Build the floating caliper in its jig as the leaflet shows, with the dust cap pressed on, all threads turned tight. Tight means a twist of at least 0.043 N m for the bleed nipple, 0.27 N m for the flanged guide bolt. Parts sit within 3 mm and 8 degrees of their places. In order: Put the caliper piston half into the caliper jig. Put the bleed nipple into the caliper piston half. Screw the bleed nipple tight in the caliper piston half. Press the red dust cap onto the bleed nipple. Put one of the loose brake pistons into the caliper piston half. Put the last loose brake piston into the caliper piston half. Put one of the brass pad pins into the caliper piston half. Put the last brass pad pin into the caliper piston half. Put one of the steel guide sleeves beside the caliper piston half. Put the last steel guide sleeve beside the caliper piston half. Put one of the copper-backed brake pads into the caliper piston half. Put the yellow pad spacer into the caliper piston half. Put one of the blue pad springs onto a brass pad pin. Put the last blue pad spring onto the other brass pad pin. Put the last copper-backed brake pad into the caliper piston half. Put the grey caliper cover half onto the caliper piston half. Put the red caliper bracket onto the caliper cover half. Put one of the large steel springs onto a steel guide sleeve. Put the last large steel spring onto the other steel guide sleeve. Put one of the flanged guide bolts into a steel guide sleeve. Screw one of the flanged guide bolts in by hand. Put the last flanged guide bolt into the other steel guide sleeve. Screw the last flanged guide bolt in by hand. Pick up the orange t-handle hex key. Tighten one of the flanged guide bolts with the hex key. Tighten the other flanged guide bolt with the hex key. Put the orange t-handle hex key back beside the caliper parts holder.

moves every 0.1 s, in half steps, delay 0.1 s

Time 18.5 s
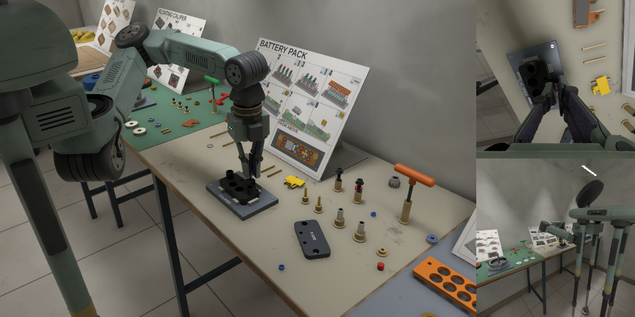C531 R499627446500600501593500536009e429566503

R500512500
R500510500
R500508500
hold
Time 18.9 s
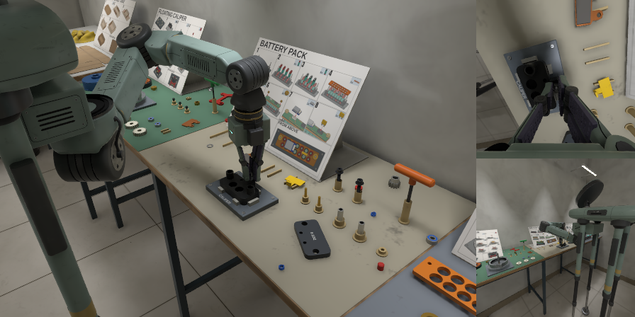C531 R499630446499600501593501536009e430566503

hold
R501504502500548500500
R499504503500596500500
R499504503500616500500e508550514
R501504502500616500500
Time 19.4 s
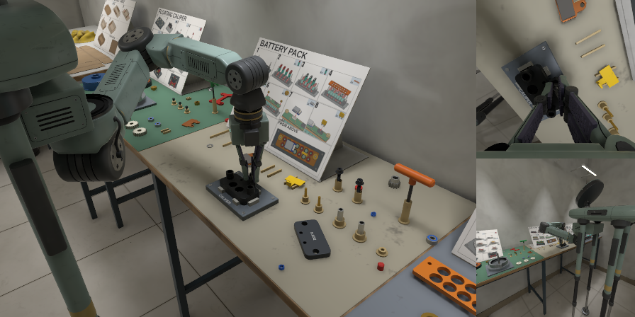C531 R499630446499600502600501503009e431570504

R501504502500620500500e510554513
R501504502500620500500
R501504502500618500500
R501504502500616500500e498516504
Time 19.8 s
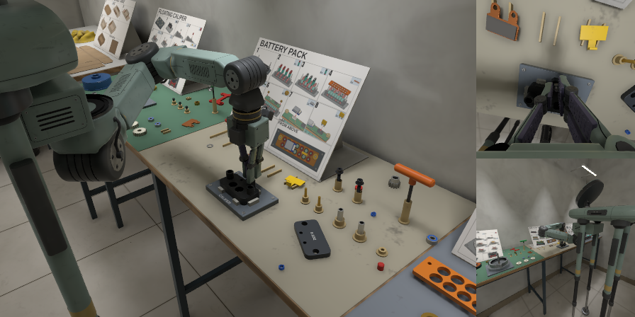C531 R499630446501600502568501426009e433580507

R501504502500618500500
R501504502500618500500e494504501
R503504501500616500500e494500501
R503504501500618500500
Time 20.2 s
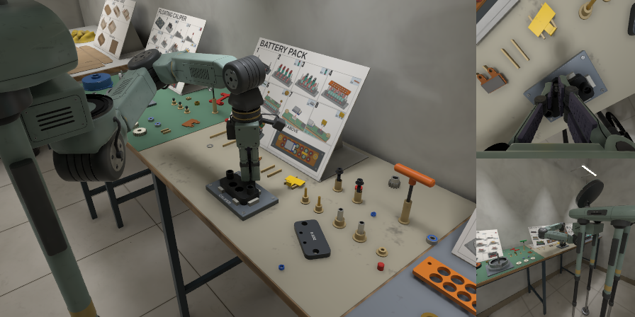C531 R499630446502600500489501401009e433583507

R503504501500616500500e498502501
R503504501500620500500
R502504499500618500500e501506502
R502504499500618500500e500498500
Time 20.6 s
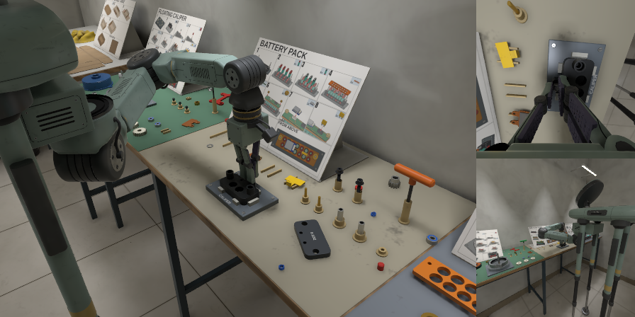C531 R499630446501600499417501444009e433584507

R502504499500616500500e503504501
R502504499500620500500e502494499
R502504499500618500500
R500504500500618500500e502494499
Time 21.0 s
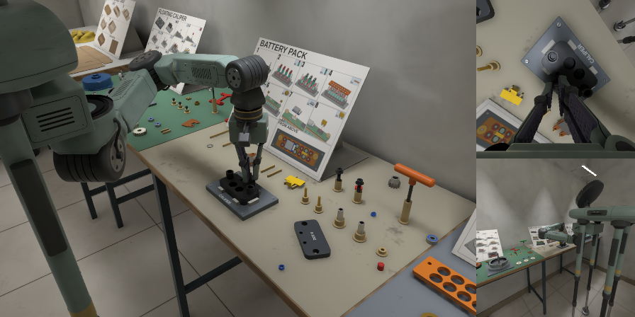C531 R499630446500600498403501526009e434584507

R500504500500620500500e503496498
R500504500500616500500e501486497
R500504500500618500500e504500500
R500504500500620500500e503494498
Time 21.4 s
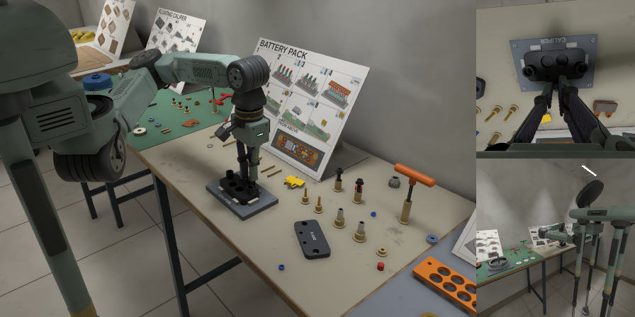C531 R499630446499600499456501590009e434583507

R500504500500616500500e503496498
R500504500500608500500
R500504500500570500500
R500504500500526500500
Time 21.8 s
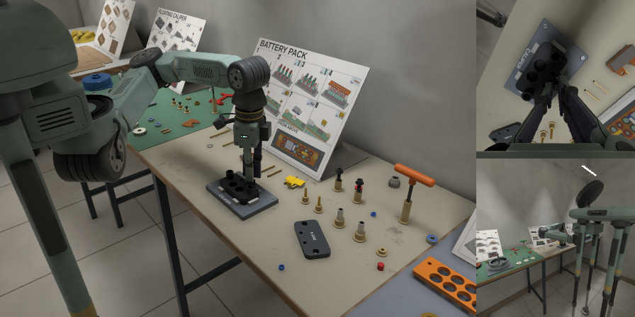C531 R499630446498600500538501592009e435583507

R500504500500506500500
hold
hold
R500500500
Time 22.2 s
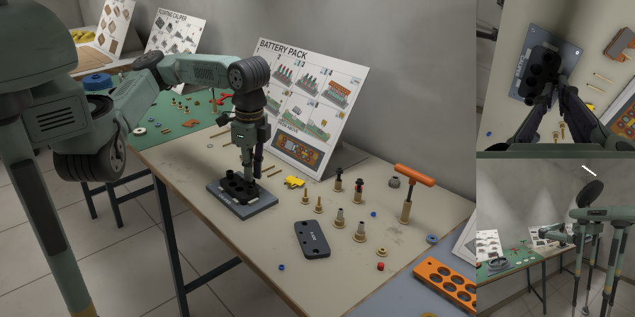C531 R499630446498600500549501587009e436584507

hold
hold
hold
R500500500500500500510
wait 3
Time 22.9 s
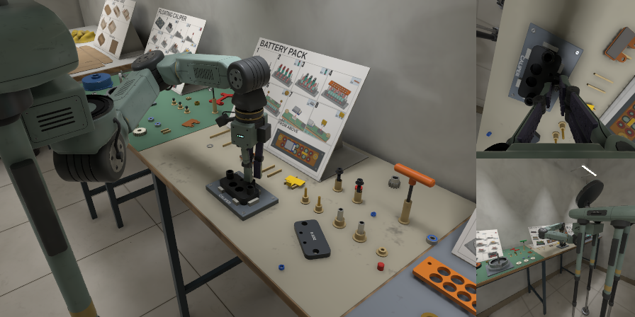C531 R499630446498600500549501587016e436584507

R500500500500496500500
R500502500500460500500
R500502500502416499500
R498502501502390499500
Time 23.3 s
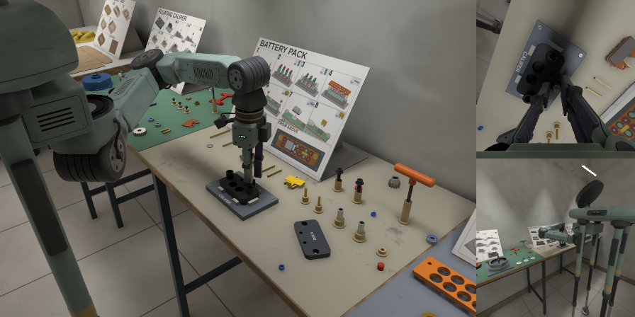C531 R499630446498600500531501595019e435583507

R500500500502382499500
R500500500501380497500
R501500502501380497500
R501498502499382498500e482448485
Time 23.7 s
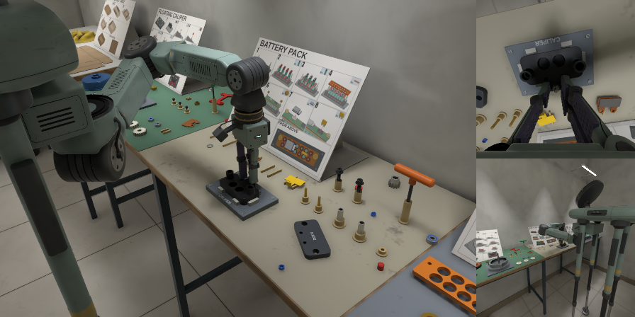C531 R499630446499600500448500585019e432575505

R502498499499382498500e490470492
R500500500500384500500e495486496
R500500500500380500500e498500501
R501500502500380500500e497496499
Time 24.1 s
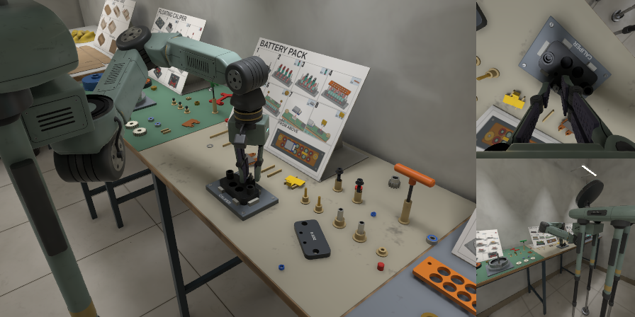C531 R499630446500600500401500514019e430568504

R500500500500384500500e498500501
R498500501500382500500e497498499
R500500500500382500500e500510504
R500498500500380500500e497496499
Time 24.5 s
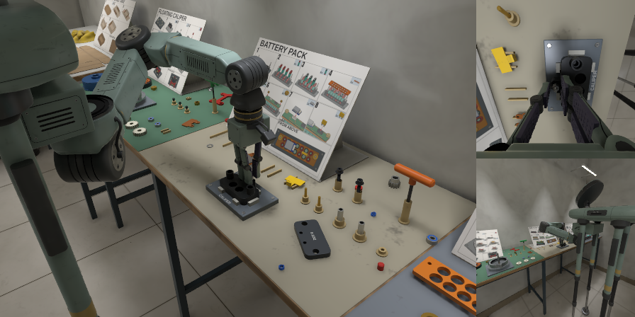C531 R499630446500600500425500434019e429567503

R500500500500382500500e498502501
R498500501500382500500e497498499
R500500500500382500500e499506503
R500498500500382500500e500498500
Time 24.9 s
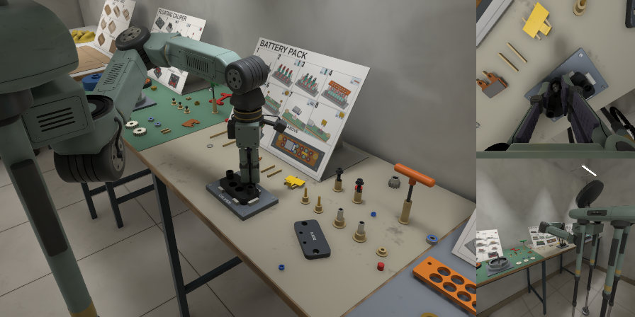C531 R499630446500600500503500400019e429568504

R499500498500384500500e501504502
R497500499500382500500e498492497
R500500500500382500500e499496498
R500498500500382500500e501504502
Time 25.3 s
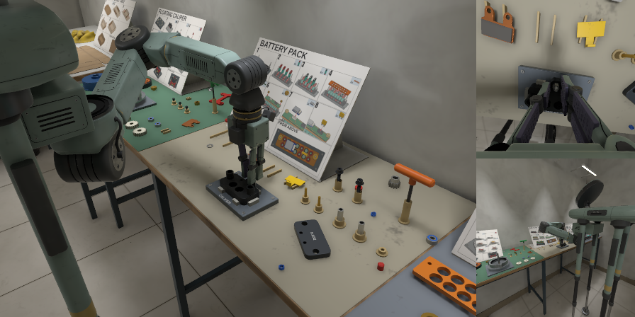C531 R499630446500600500578500438019e429567504

R500500500500386500481e503504501
R500500500500420500500
R500500500500466500500
hold
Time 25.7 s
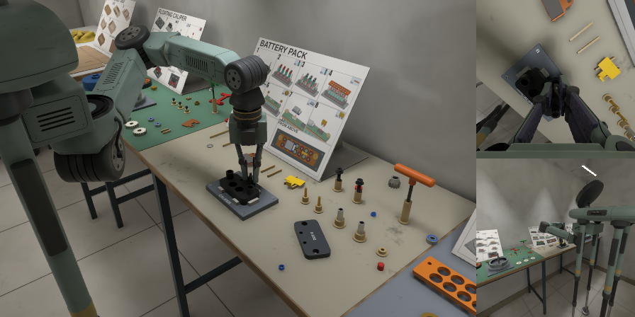C531 R499630446500600500600500500010e429567503

hold
hold
R500500500500504500500
R500500500500540500500
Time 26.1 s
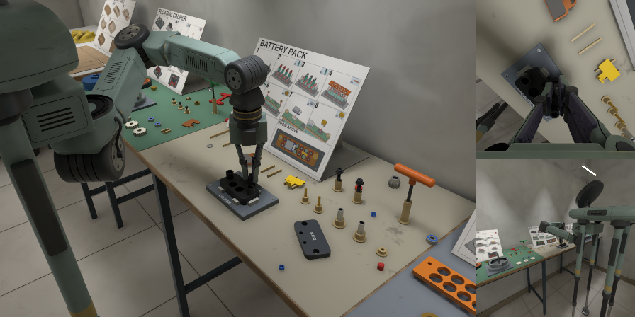C531 R499630446500600500600500501009e429566503

R500500500500586500500e513546513
R500500500500612500500
R500500500500618500500
R500500500500592500500
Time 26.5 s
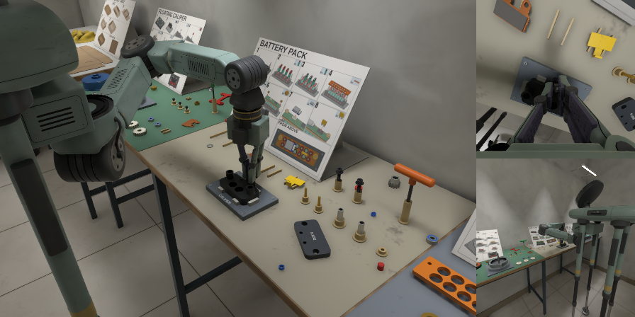C531 R499630446500600500581500441009e431574505

R500500500500562500500
R500500500500544500500
R500500500500538500500
R500500500500538500500
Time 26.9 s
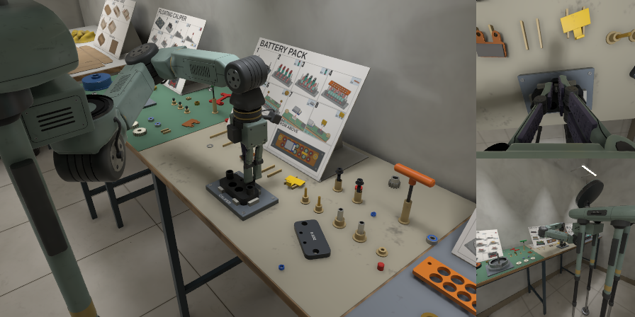C531 R499630446500600500546500411009e432579507

R500500500500542500500
R500500500500566500500e503508501
R500500500500596500500e503506501
R500500500500614500500e503508501
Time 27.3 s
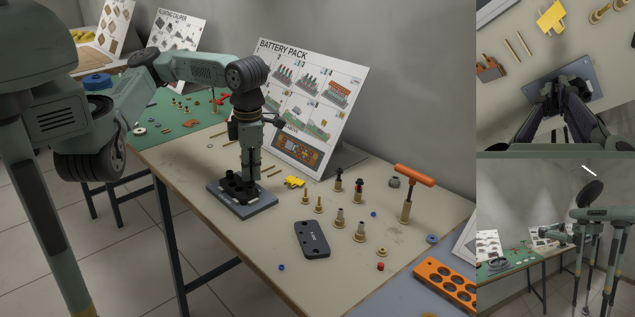C531 R499630446500600500506500400009e433582507

R500500500500620500500e499494498
R500500500500618500500
R500500500500620500500e500498500
R500500500500620500500e502498499
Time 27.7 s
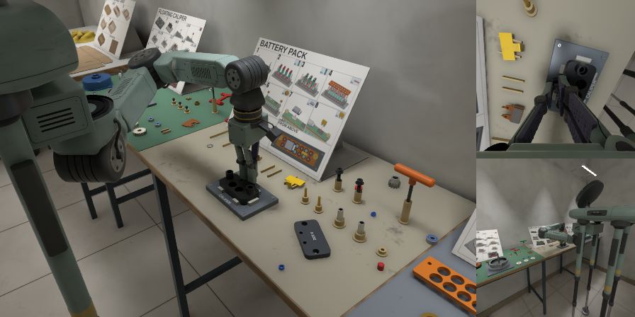C531 R499630446500600500427500432009e434583507

R500500500500616500500e499492498
R500500500500592500500e499492498
R500500500500560500500
R500500500500546500500
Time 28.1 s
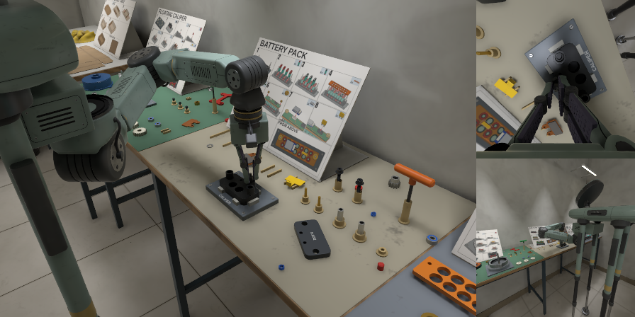C531 R499630446500600500400500500009e433582507

R500500500500540500500
R500500500500540500500
R500500500500540500500e499492498
R500500500500564500500e496484498
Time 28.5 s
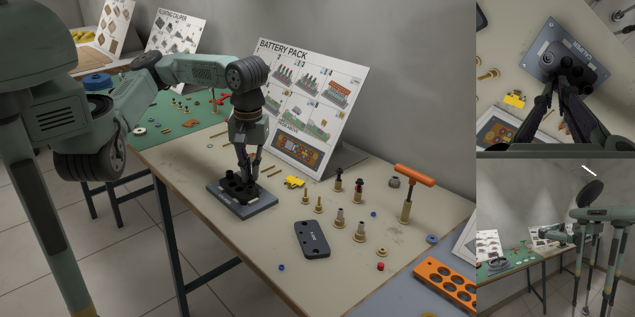C531 R499630446500600499405500530009e434584507

R500500500502596499500e500500500
R500500500502616499500e499492498
R500500500500620500500
R498500501500618500500e499496498
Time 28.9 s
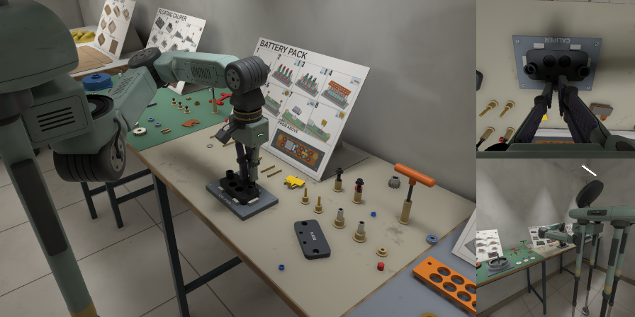C531 R499630446500600500447500585009e434582507

R500500500500622500500e500500500
R500500500502620499500
R500500500502616499500
R500500500500580500500
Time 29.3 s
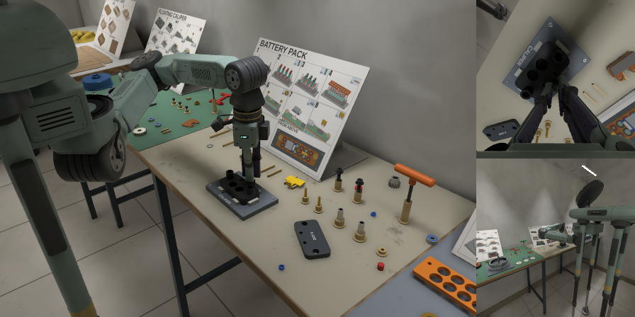C531 R499630446500600500532500595009e434585507

R500500500500534500500
hold
hold
R500500500500498500510
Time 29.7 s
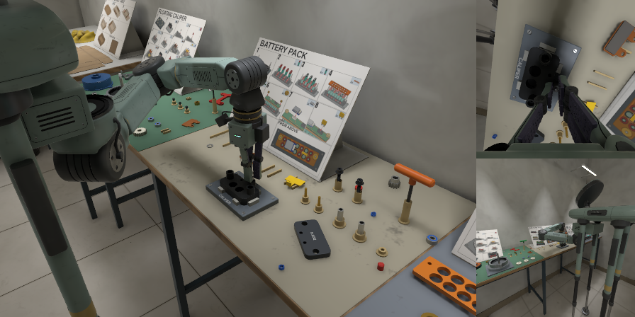C531 R499630446500600500555500584009e436588507

hold
hold
hold
R500500500500498500500
